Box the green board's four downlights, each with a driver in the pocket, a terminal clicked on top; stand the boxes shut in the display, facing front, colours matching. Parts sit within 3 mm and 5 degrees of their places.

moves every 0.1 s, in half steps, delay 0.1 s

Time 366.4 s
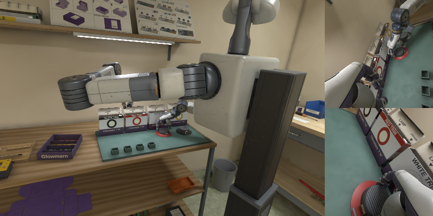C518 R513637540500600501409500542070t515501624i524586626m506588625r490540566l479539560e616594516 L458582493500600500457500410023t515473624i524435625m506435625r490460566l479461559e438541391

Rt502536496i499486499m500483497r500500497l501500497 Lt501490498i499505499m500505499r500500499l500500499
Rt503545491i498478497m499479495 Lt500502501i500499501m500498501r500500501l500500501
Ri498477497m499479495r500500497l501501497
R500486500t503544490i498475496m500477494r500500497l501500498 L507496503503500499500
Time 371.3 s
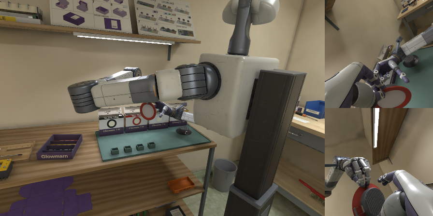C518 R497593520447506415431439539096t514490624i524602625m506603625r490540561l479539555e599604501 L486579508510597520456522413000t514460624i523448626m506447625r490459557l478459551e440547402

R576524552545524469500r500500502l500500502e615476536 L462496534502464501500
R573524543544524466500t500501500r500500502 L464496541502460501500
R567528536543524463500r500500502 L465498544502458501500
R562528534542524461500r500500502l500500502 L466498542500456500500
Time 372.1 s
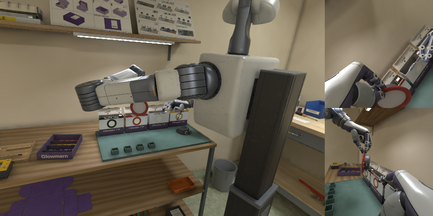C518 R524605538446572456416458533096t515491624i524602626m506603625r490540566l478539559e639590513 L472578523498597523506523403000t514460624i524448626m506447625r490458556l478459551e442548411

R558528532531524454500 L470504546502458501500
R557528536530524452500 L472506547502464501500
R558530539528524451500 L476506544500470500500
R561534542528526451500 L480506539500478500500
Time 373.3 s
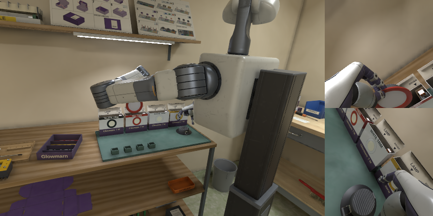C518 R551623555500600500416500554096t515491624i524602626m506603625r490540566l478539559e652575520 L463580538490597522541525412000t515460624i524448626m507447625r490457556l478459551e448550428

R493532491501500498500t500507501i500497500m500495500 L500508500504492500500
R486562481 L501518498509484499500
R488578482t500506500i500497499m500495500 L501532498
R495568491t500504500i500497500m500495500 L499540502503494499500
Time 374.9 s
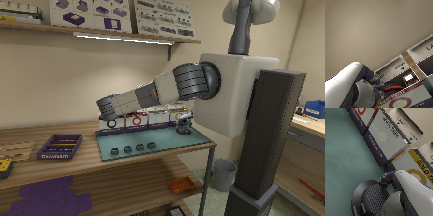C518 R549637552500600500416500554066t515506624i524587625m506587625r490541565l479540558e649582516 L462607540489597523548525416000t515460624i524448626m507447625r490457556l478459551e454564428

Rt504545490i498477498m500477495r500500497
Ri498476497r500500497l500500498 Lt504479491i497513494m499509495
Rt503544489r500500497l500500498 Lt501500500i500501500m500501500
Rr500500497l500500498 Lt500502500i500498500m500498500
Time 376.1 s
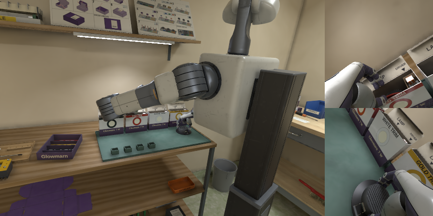C518 R549636552500600500416500554064t515508625i524587625m506587625r490542557l478542552e649582516 L462605539490597523547525416020t515470624i524435625m507436625r490460562l478460556e454563428

R483410484489492528500 L527434472500528500500t500500501r500500502l500500502e467460469
R468414472482486544500 L538436459500542500500r500500502
R457430461476484555500 L544442455499550502500t500499500r500500502l500500502
R451448456472482558500 L548450457499554502500r500500502
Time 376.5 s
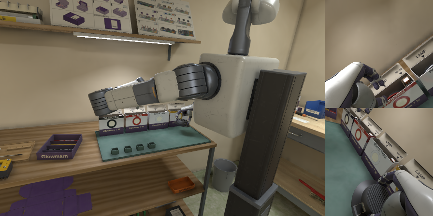C518 R544620548480598492414487549064t515508625i524587625m506587625r490542556l478542551e653576518 L468593534494597525530525408020t515471625i523436625m507436625r490460564l478460558e448557423

R448458457470482559500 L547454459498556499500
R447464459469484556500e490526483 L546458460498554499500l501501501
R449468462467484554500e473562461 L544460460500554500500
R449468460466484553500e453592440 L546462460500554500500
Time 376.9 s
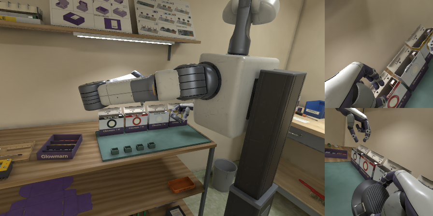C518 R533611539448580470418463544064t515508625i524587625m506587625r490543556l478542551e655576517 L477584526502597525495525403020t515470624i523436625m507436625r490460566l479461560e443549414

R449468460465482555500e434602428 L544460460500554500500
R446468459463482554500 L546460460498554499500
R442468457461482553500 L548458461498554499500
R437466453459482553500 L554460463500554500500
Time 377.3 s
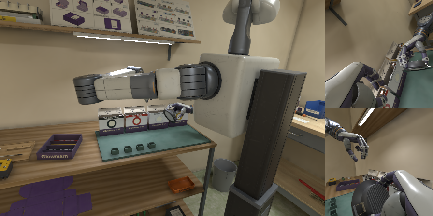C518 R522604531430547447429446546064t515508625i524587625m506587625r490543556l478542551e643594504 L486576517510597522461524411020t515470624i523436625m507436625r490460566l479461560e440542410

R434464450458482550500 L556464464500550500500
R436464450462486541500 L555476477500542500500
R441466454470488531500 L550496499498532499500
R456474465482492518500 L538510513498520499500
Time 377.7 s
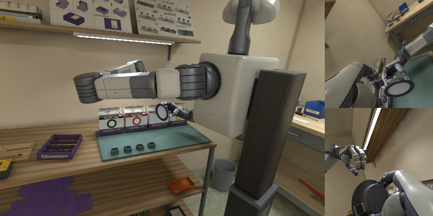C518 R509596521427509432442439554064t515508625i524587625m506587625r490543556l478542551e623606493 L497570511516597519435524428020t515470624i523436625m507436625r490460566l479461560e440541412

R477486482 L521510513
hold
Rt505544489r500501500
hold
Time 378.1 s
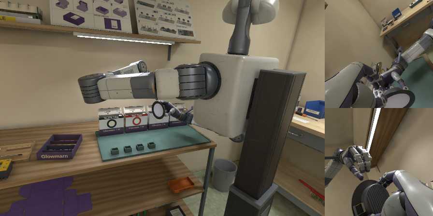C518 R505593517429501430444438556064t515508625i524587625m506587625r490543556l478542551e616608489 L501572513517597517431524432020t515470624i523436625m507436625r490460566l479461560e442543416

hold
hold
L499518502499498502500t500496500i500504500m500505500
L501534503
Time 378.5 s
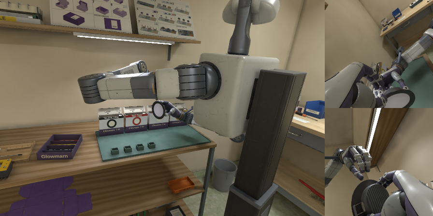C518 R505593517429501430444438556064t516508625i524587625m506587625r490543556l478542551e616608489 L501572513517597517431524432020t515470624i523436625m507436625r490460566l479461560e442543416

L502538501499498502500t500496500i500505500m500505500e502508501
L500528500t500496500i500505500m500505500
L497514501t500496500i500505500m500505500
Lt500496500i500505500m500505500
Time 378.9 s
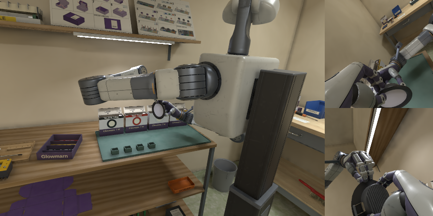C518 R505593517429501430444438556064t516508625i524587625m506587625r490543556l478542551e616608490 L501578513516597517432523431008t515465624i524442625m507443625r490460566l479461560e442544416

Lt500496500i500505500m500505500
Lt500496500i500505500m499500500
Lt501492498i499503499m499504498l500500499
R500500500499500502500 Lt503477490i497510495m499511494r500500498l500500498
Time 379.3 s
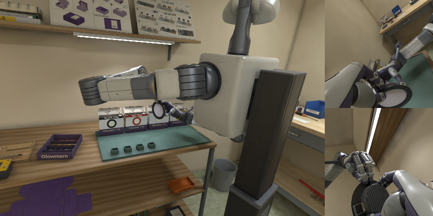C518 R505593517429501430444438556064t516508625i524587625m506587625r490543556l478542551e616608490 L501578514516597517432523431002t515463625i524446626m506445626r490460566l479461560e442545416

Re503498503 Lt505465480i496517490m499518489r500500497l501500497
Rt502544489 Lt505463478i496519490m498519488r500500497
Li498521490m498520488r500500497l501499497
L500500500r500500497
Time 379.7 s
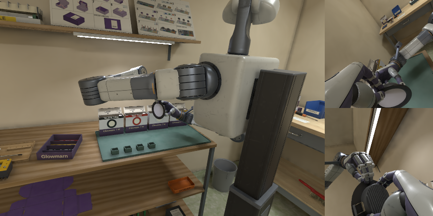C518 R505593517429500430445438556064t516508625i524587625m506587625r490543556l478542551e616608490 L501578514516597517431523431000t515459623i520446625m506446625r490460563l479461557e442545416

R500498500t501523498i499488500m500488499 Lr500500497l500500498
Rt501500500i499500500m500499500 Lr500500497l500500498
Rt501498500i500502500m500502500
Rt501497500i500504500m500504500 Lr500499497l500499498
R511498511501500498500t500489499i500511500m500511500r500499502l500499501 L490500494
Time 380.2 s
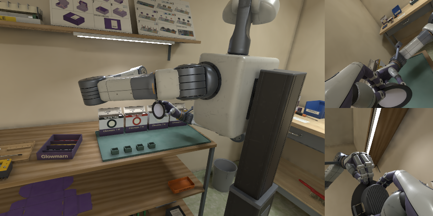C518 R505593517429500430445438556068t516505625i523588625m506588625r490543556l478542551e616608490 L501578514516597517432523431000t516459623i522446625m507447625r491460559l479460554e442545416

R527496528t500485499i500511501m500513500r500500504l501497503 L473500482500496500500
R544494540511502489500t499490500i500507500m500507500r500499504l500499504 L446498478500486500500t504464479r499499499l500499499
R550488536526504474500t499498500i500501500r500497505l501499503 L421498483500472500500
R550480527539506462500t500503501r500497504l501499505 L402498491500460500500
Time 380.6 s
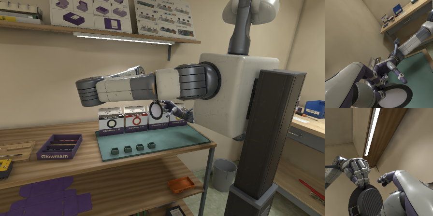C518 R509592521429503430443439555095t516491624i524600626m506600626r490543559l478540553e620607493 L496579511515597517434523429000t516459623i522446625m507447625r490459557l479459552e441545411

R546478519541506456500r500499504 L396498497500452500500r500498499l500499499
R542480513542506455500t500502500r500500502l500500504e598412589 L392498499500448500500e491480449
R539480509542504455500r500500502e589394594 L390498501500444500500e492478456
R538480507542504455500 L392498501502444501500
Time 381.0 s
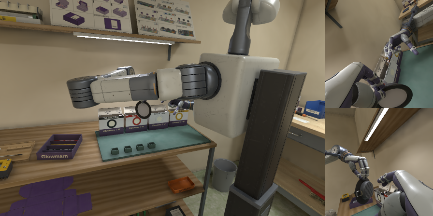C518 R518590526432541439429444542091t515494625i524599626m506600626r490540564l479539558e638594507 L476578510510597521458523412000t516459623i522446625m507447625r490457556l478458551e439542401

R536482506540504456500r500500501 L395498503502444501500
R535482504540504456500 L395498503502444501500
R535482504540504456500 L395498503500444500500
R535482505538506453500 L396500505500446500500t503465479i496520490
